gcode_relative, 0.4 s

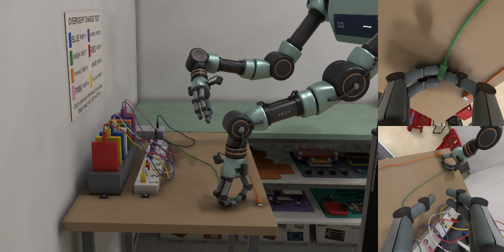R 576 -114 1048, 5 72 -70, 58 55 61, 19, tips 0 -19 146, 12 18 146, -12 17 146. L 569 161 859, 0 0 -100, -92 -39 0, 6, tips 0 13 129, 12 -11 130, -12 -9 128. Base. Camera 964 1184 1398, -24 -93 -27, -97 24 1

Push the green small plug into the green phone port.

T1 G91 G1 X4.7 Y6.7 Z-1.8 A0.0 B0.0 C0.0 S19.4
T2 G91 G1 X-0.1 Y-1.2 Z8.2 A0.0 B0.0 C0.0 S0.0
